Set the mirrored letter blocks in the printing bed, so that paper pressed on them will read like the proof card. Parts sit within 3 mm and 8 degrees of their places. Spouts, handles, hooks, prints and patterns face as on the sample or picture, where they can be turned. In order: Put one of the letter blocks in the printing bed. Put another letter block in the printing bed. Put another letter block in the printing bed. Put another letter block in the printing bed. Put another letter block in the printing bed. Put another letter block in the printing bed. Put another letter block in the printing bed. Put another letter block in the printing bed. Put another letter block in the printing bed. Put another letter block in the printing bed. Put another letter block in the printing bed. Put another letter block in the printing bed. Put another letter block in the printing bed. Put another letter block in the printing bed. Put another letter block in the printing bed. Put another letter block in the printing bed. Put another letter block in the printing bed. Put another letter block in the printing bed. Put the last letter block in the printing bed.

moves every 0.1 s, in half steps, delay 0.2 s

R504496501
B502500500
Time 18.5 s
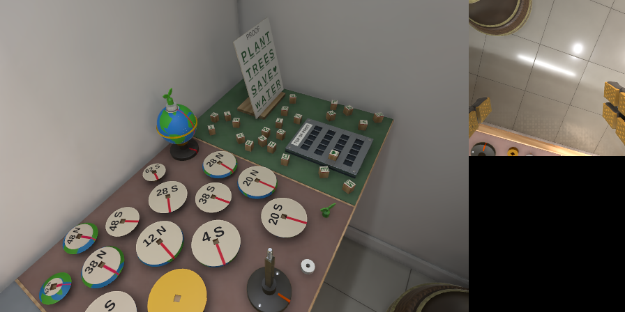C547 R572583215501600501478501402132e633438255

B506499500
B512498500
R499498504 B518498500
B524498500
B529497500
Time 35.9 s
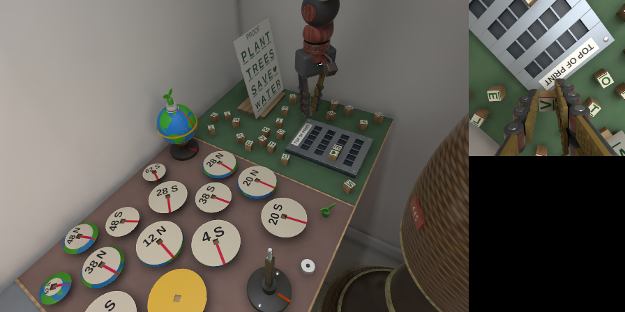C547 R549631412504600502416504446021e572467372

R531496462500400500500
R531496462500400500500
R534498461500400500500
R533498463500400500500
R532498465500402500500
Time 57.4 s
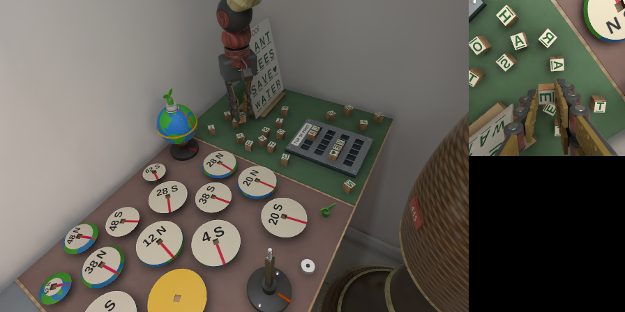C547 R499631412500600500412500452021e551481366

R586496457500404500500
R591496461501404498500
R590496465499404497500
R593498468499404497500
R593498473501404498500
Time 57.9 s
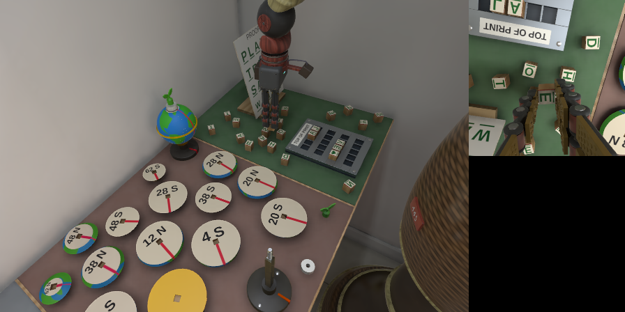C547 R522631402499600500479500402021e561472363

R596500476501406498500
R597500480501406498500
R595504486501408498500
R587508490501416498500
R565512492501438498500
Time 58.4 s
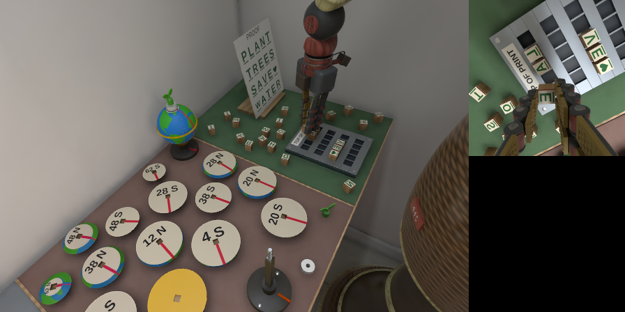C547 R549632396500600499566500425021e573466363

R541512494501460498500
R518508496
R505500498500494500500
R501496498
hold
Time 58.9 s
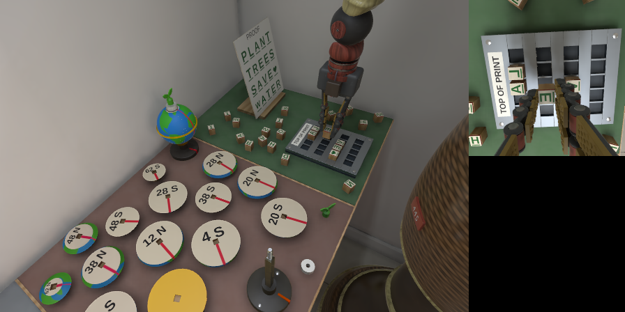C547 R556634395501600499583499444021e577467365

R503498499
R503510499
R501520498
R501524498501502498500
R501520498
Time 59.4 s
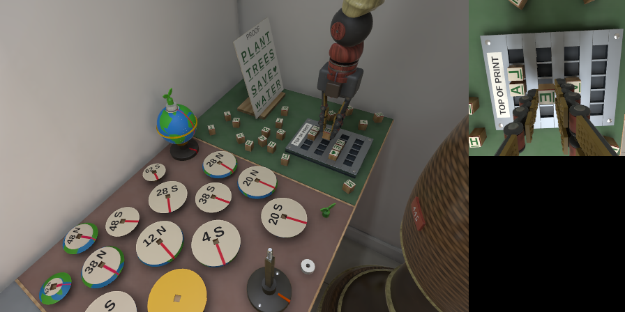C547 R556637395501600499583499444021e576469366

R501518498500500500500
R501514498500500500510
R503510499500500500507
R503506497
hold
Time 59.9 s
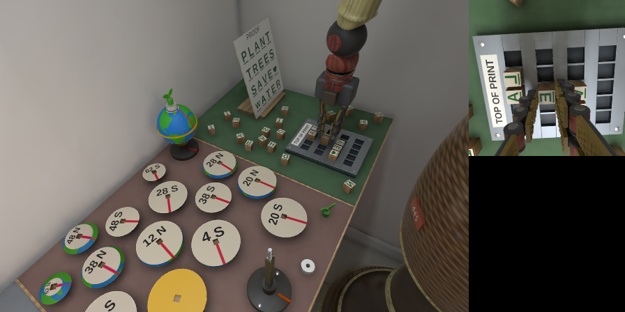C547 R556642396501600499582498443022e574473369

hold
hold
hold
hold
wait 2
R501480496
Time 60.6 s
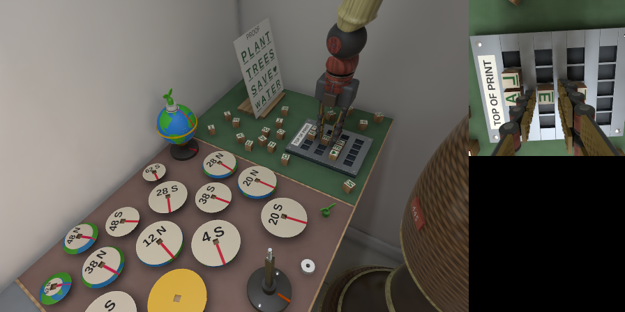C547 R556642395501600499582498443029e574474369

R499464497
R485462499502510501500
R468472499500524500500
R434480501500548500500
R400484506499568502500
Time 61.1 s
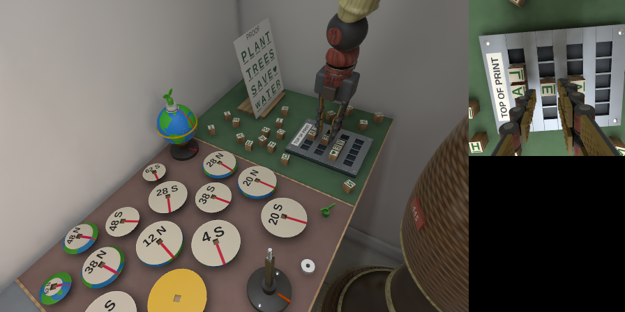C547 R551636395501600499575499434029e574469366

R382490503499582502500
R375492505499588502500
R373496502500590500500
R373498504502590501500
R377502504501586503500
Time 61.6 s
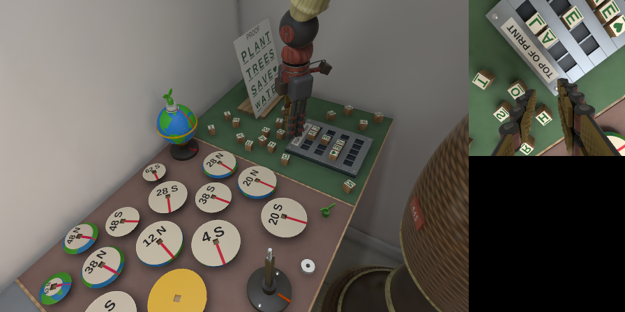C547 R519635397502600499509499400029e559473362

R390504504501578503500
R420506502499560502500
R451506501499538502500
R479504499501518503500
R494498498501506503500
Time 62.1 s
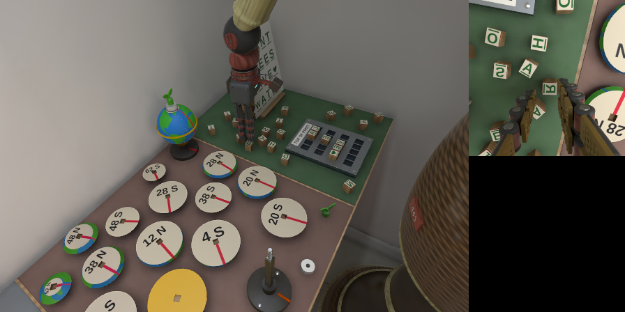C547 R498637398502600499458500409029e547482361

hold
hold
hold
hold
R500498500
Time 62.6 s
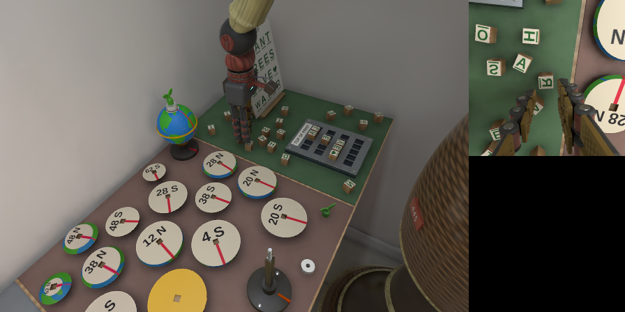C547 R497637398501600500456500410029e546483361

hold
hold
hold
R503512497
R503526497
R503532497
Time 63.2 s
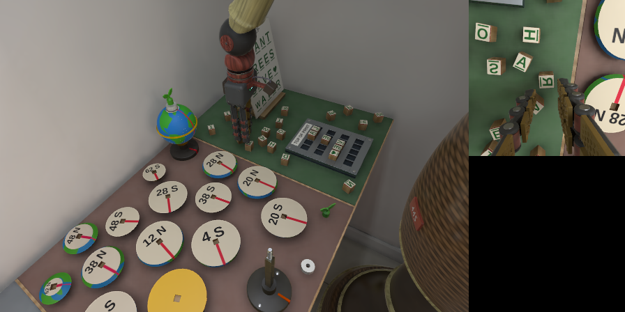C547 R497638399501600500456500410029e546484361

R500524500500500500486
R501516498
R501506498
hold
hold
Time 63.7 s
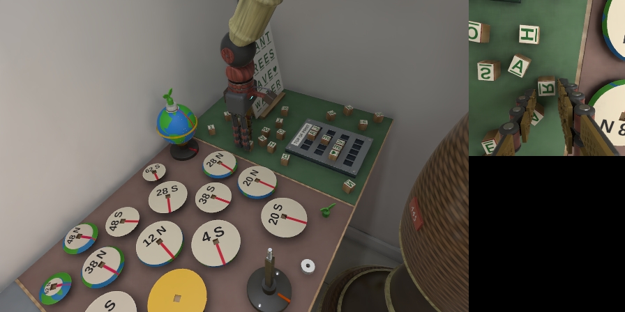C547 R497645399501600499456500410023e544489362

hold
hold
R501496498502500501492
hold
hold
